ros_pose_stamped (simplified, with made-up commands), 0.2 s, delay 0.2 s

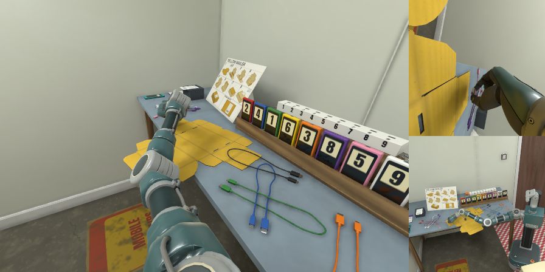R 309 -924 835, -13 -77 -63, 99 -17 0, 3, tips 15 34 123, 16 60 124, 7 45 62, -10 43 56, -22 42 51. Base. Head -84 28. Camera 62 -97 1189, 9 -88 -47, -99 -11 0
pose: {position: {x: 0.3087, y: -0.9243, z: 0.8346}, orientation: {x: 0.689, y: 0.582, z: -0.330, w: 0.277}}
gripper: {position: 0.0027}
thumb: {thumb_x: 0.0147, thumb_y: 0.0344, thumb_z: 0.1233}
index: {index_x: 0.0160, index_y: 0.0596, index_z: 0.1242}
middle: {middle_x: 0.0066, middle_y: 0.0447, middle_z: 0.0624}
ring: {ring_x: -0.0100, ring_y: 0.0429, ring_z: 0.0558}
little: {little_x: -0.0221, little_y: 0.0422, little_z: 0.0510}
base: {forward: 0.0000, left: 0.0000, turn_left: 0.000}
head: {pan: -1.465, tilt: 0.488}

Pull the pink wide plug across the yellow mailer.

pose: {position: {x: 0.3088, y: -0.9239, z: 0.8344}, orientation: {x: 0.689, y: 0.582, z: -0.330, w: 0.277}}
gripper: {position: 0.0000}
thumb: {thumb_x: 0.0179, thumb_y: 0.0541, thumb_z: 0.1149}
index: {index_x: 0.0197, index_y: 0.0384, index_z: 0.1152}
middle: {middle_x: 0.0065, middle_y: 0.0448, middle_z: 0.0632}
ring: {ring_x: -0.0101, ring_y: 0.0432, ring_z: 0.0556}
little: {little_x: -0.0218, little_y: 0.0422, little_z: 0.0511}
base: {forward: 0.0002, left: -0.0001, turn_left: 0.000}
head: {pan: -1.463, tilt: 0.489}
